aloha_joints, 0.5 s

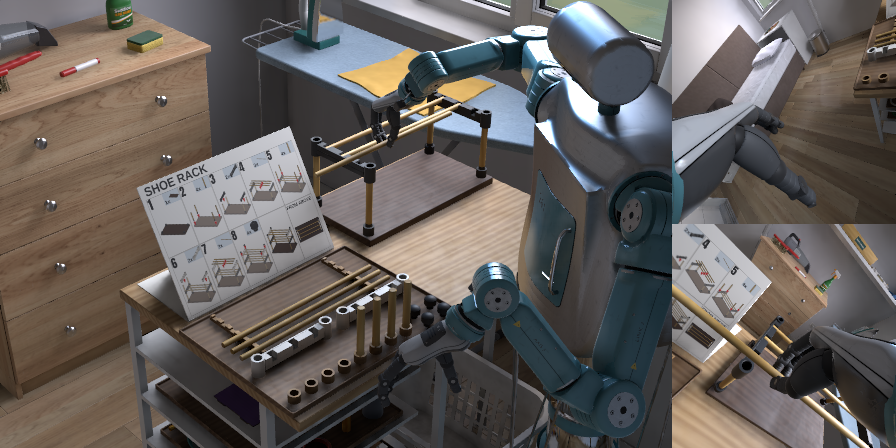R joints 109 107 -106 132 49 -88 84, 319 -520 257, 0 0 -100, 53 -85 0, 7, tips 15 36 124, 24 58 126, 6 58 125. L joints 22 28 3 128 29 -106 15, 444 311 234, 0 0 -100, -100 0 0, 96, tips 15 12 123, 21 -106 124, 4 -106 125. Torso joints 389. Base. Camera 811 1601 1362, -15 -84 -52, -98 17 0
[0.388, 0.483, 0.057, 2.226, 0.498, -1.849, 0.257, 1.00, 0.015, 0.012, 0.123, 0.021, -0.106, 0.124, 0.004, -0.106, 0.125, 1.909, 1.863, -1.855, 2.311, 0.857, -1.536, 1.471, 0.07, 0.015, 0.036, 0.124, 0.024, 0.058, 0.126, 0.006, 0.058, 0.125, 0.389, 0.000, 0.000, 0.000]

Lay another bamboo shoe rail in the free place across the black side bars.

[0.381, 0.483, 0.054, 2.221, 0.492, -1.839, 0.254, 1.00, 0.015, 0.012, 0.123, 0.021, -0.106, 0.124, 0.004, -0.106, 0.125, 1.912, 2.236, -1.762, 2.163, 0.920, -1.304, 0.969, 0.00, 0.017, 0.052, 0.119, 0.022, 0.050, 0.123, 0.006, 0.050, 0.122, 0.392, 0.000, 0.000, 0.000]
